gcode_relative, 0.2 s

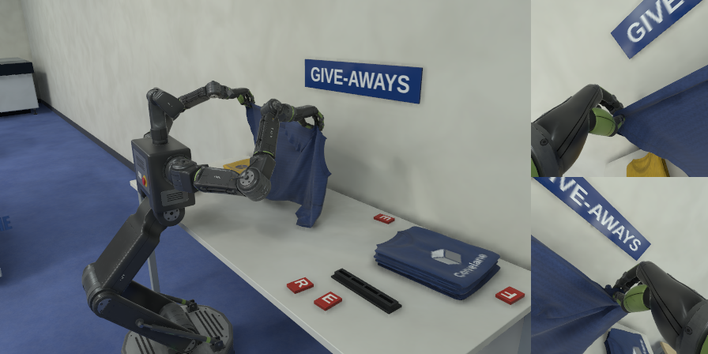R 536 -345 435, 59 0 -81, 81 0 59, 0, tips 17 46 122, 22 60 126, 4 58 126, -13 50 122, -27 53 109. L 570 263 429, 56 7 -82, -82 -11 -57, 0, tips 16 -47 121, 22 -58 126, 5 -55 124, -12 -50 122, -28 -53 110. Base. Camera -420 -1683 828, 45 83 -34, 87 -49 -3

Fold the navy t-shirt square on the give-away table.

T2 G91 G1 X-0.2 Y-0.5 Z0.5 A0.1 B-0.2 C0.1 S0.0
M100 (base) -17.3 -1.8 0.0
